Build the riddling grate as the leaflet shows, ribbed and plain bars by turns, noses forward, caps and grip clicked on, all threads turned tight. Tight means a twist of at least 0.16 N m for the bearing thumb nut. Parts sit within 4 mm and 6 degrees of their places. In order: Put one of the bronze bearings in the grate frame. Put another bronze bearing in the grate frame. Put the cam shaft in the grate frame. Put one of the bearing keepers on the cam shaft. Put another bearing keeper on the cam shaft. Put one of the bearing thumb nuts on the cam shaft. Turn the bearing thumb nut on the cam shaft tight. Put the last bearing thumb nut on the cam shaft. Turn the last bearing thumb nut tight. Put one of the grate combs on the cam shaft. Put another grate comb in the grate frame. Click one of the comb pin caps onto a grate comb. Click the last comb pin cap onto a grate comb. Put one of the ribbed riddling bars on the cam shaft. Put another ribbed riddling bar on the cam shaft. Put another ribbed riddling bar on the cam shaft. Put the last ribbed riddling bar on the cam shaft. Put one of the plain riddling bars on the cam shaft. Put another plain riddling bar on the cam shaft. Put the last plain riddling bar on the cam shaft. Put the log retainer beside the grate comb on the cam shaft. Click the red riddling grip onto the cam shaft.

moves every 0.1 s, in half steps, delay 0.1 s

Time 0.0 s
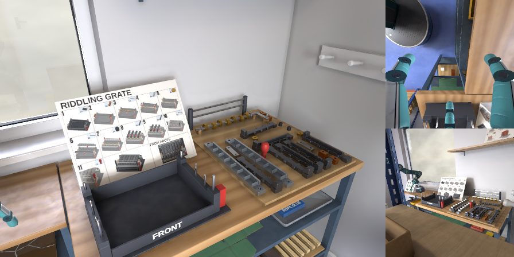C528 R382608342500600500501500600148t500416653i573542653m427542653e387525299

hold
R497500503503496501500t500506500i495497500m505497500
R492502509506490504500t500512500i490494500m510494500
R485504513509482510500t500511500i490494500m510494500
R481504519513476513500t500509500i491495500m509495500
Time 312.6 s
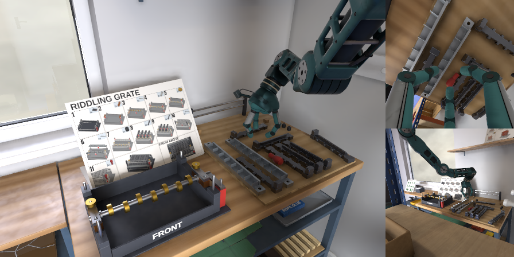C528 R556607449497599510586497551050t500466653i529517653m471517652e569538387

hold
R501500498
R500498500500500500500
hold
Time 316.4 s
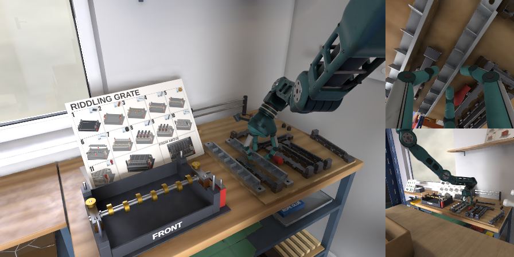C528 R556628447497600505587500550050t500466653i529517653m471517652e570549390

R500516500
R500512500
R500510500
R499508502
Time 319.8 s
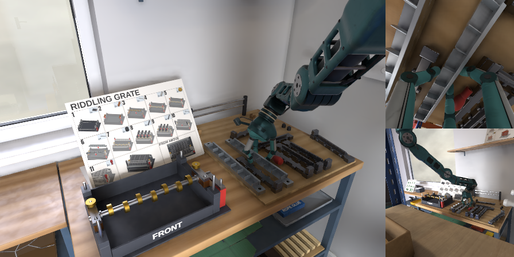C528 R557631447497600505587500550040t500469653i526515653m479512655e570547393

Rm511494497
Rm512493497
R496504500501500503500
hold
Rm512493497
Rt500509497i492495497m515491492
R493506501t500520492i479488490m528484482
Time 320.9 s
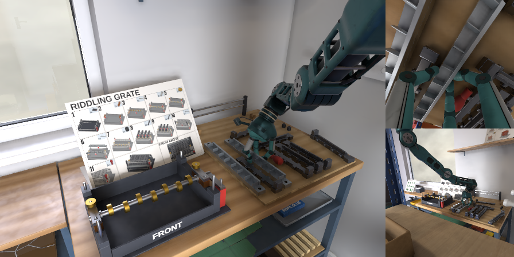C528 R557632447496600505587500550022t500466653i511506647m490506652e570547393

Ri488491492m526483478
Ri489491492m526482478
Ri489490492m525481478
R496498498i490490492m525481478
R496490498i490489493m524480479
R497474501501498498500t500536483i491489492m524479478
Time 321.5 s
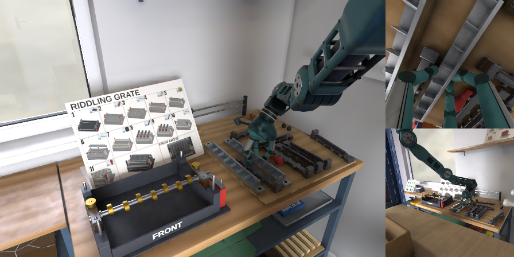C528 R557632447496600506587501550021t500465653i510506647m491505652e570547393

R499450508503494499500i491488492m523479479
R501428524506482501500i492488492m523478479
R502412536508464501500i492487492m522478479
R503416545511452500500i493487493m521478480
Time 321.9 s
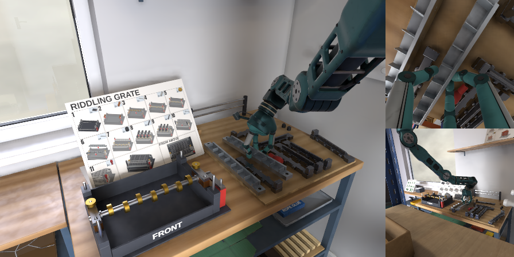C528 R556625449497600507584499555021t500465654i510506647m491505652e570549391

R503432549515448500500i494487493m521477480
R504450547519448497500i494487493m520477480
R504454547521450496500t500537482i495487493m520477480
R504456545522452494500i496487494m519477480
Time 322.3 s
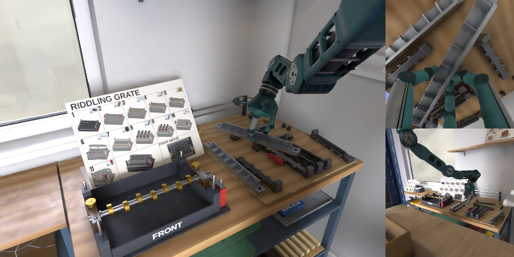C528 R557612459494599515559491580021t500465654i510506647m491505652e569541399

R507458544524452491500i496487494m519476481
R508462543524452489500i497486495m518476481
R508464538525452487500i498486495m518476481
R506466531524454484500i498486495m517475481
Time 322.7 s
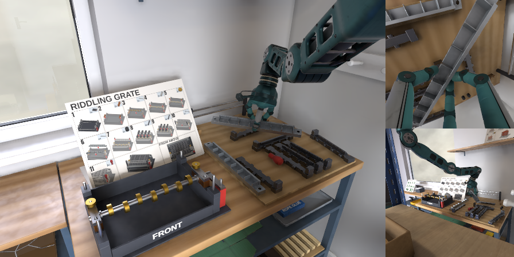C528 R558605469492595529527474593021t500465654i510506647m491505652e567536403

R507466520522454483500i499486496m517475482
R506470507521454481500i500486496m516475482
R506472496520454478500i500485495m516475482
R503474488521456476500i501485495m516476482
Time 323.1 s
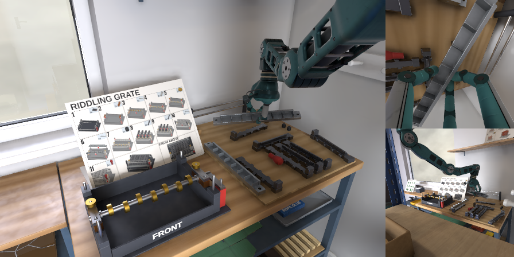C528 R559600475491590542491457590021t500465654i510506647m491505652e565539400

R501474483524458475500t500538481i501485496m516476483
R499478476520456474500i501485496m516476483
R497478472516456472500i501485497m516476483
R495478472511456470500i501485497m516476483
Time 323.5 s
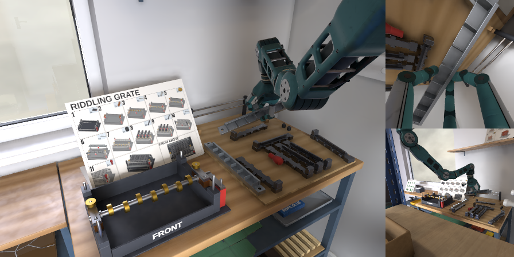C528 R560597472491585552456450574021t500465654i510506647m492505652e562550390

R490478472504456469500i501485497m516476483
R488480471498456469500i501485496m516476483
R484482471493456471500i501485496m516476483
R482484471486456472500i501484496m516476483
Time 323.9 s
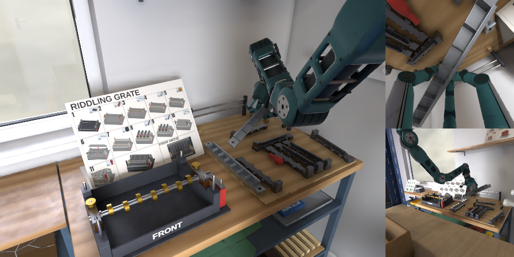C528 R558594467492585553425460553021t500465653i510506647m492505652e559555382

R480484470481456474500i502485496m516476483
R478484471480456476500i502485496m516476483
R475486467477456477500i502485496m516476483
R473488462476454479500i502485497m516476484
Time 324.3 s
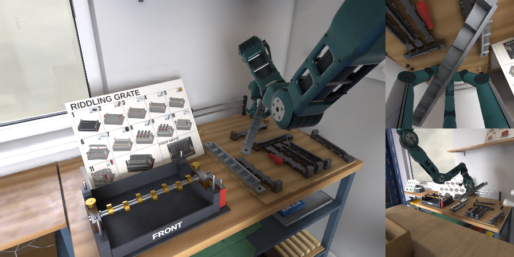C528 R554593461493592539406481529021t500465653i510506647m492505652e556555381

R470488454477454482500i502485497m516476483
R469490445479452482500i502485497m516476483
R468490436480452485500i502485497m516476483
R466490427482450486500i502485497m516476483
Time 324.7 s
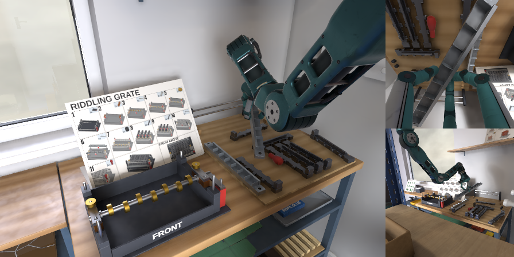C528 R548593452496598521400496498021t500465653i510506647m491505652e552556379

R467490420484450487500i502485497m516476483
R467492414485448489500i502485496m516476483
R466492411487448490500i502485496m516476483
R466492407487446490500i502485496m516476483
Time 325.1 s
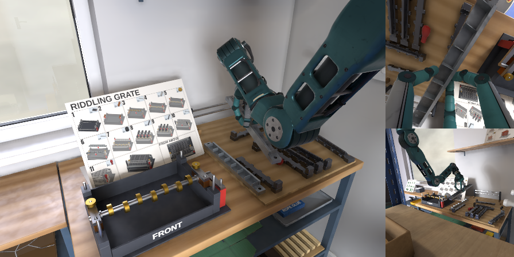C528 R541592436499600508407502462021t500465653i511506647m491505652e550561369

R468492408488448493500i502485497m516476483
R468494408490448493500i502485497m516476483
R468494408492446494500i502485497m516476483
R467494410493444495500i502485497m516476483
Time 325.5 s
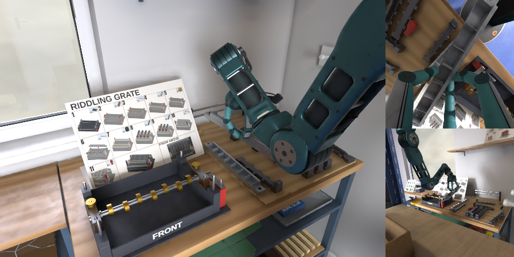C528 R534592417503600500428502430022t500465653i511506647m491505652e552566356

R466492416494446498500i501485497m516476483
R462494421498446499500i501485497m516476483
R460494431500446500500i502485497m516476483
R467494449500456500500i501485497m516476483
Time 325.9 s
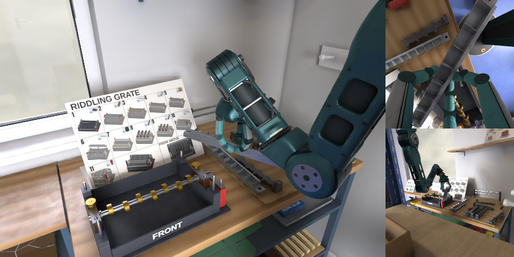C528 R526593399506600498461501408022t500465653i511506647m491505652e556569344

R482492475500478500500i501485497m516476483
Ri501485497m516476483
Ri501485497m516476483
Ri501484496m516476483
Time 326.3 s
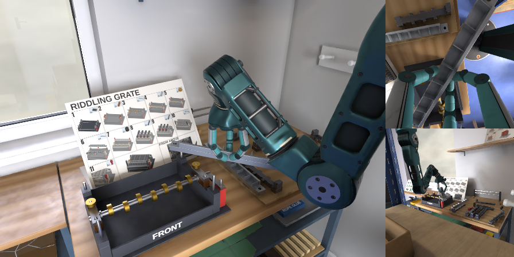C528 R522593392507600499480501402022t500465653i511506647m491505652e559570340

Ri501484496m516476483
R496492494502496501500i501484496m516476483
R476492479503478499500i501484496m516476483
R455494463503458499500i501484496m516476483
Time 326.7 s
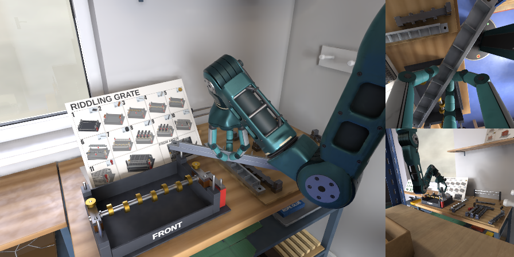C528 R522593393506600499481500402021t500465653i511506647m491505652e559570340

R441494455500446500500i501484496m516476483
R435494453500444500500i501484496m516476483
R427494451502446501500i501484496m516476483
R420496448502448501500i501484496m516476483
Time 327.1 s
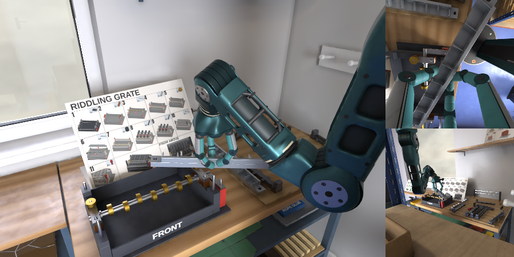C528 R511593385507600502515501401021t500465653i511506647m491505652e559570338

R414498446500454500500i501484496m516476483
R410498446500464500500i501484496m516476483
R418500452499478502500i501484496m516476483
R432500460501490503500i501484496m516476483
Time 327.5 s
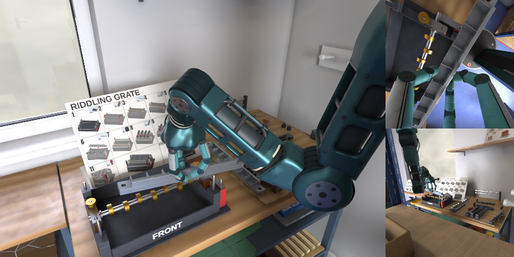C528 R493595374507600504546500411021t500465653i511506647m491505652e552569338

R455504472i501484496m516476483
R472504484501500503500i501484496m516476483
R490502493i501484496m516476483
Ri501484496m516476483
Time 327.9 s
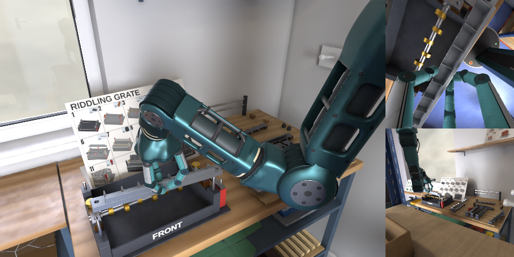C528 R482597368507600504550500414021t500465653i511506647m491505652e546568338

Ri501484496m516476483
Ri501484496m516476483
Ri501484496m516476483
Ri501484496m516476483
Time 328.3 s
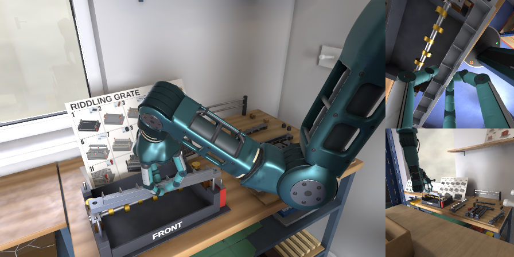C528 R481598367506600504550501414021t500465653i511506647m491505652e546568338

R503490499i501484496m516476483
R503488499i501484496m516476483
Ri501484496m516476483
Ri501484496m516476483
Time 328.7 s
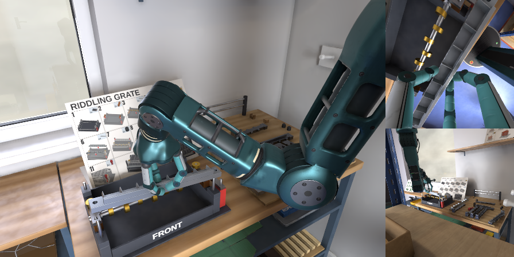C528 R482597367506600504550501414021t500465653i511506647m491505652e546568338

Ri501484496m516476483
Ri501484496m516476483
Ri501484496m516476483
R501494498503500499500i501484496m516476483
R499496497504498495500i501484496m516476483
R499496497505498493500i501484496m516476483
R497494497506498492500i501484496m516476483
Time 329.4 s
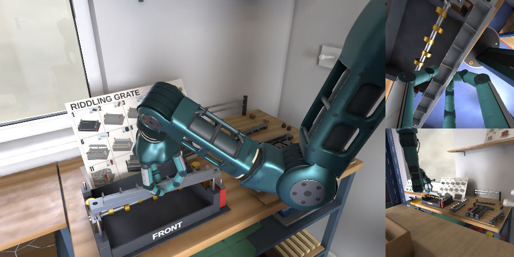C528 R482598367508600505551501414021t500465653i511506647m491505652e545568338

R499494497506500492500i501484496m516476483
R499494497504500495500i501484496m516476483
R499496497503498497500i501484496m516476483
R501496498i501484496m516476483
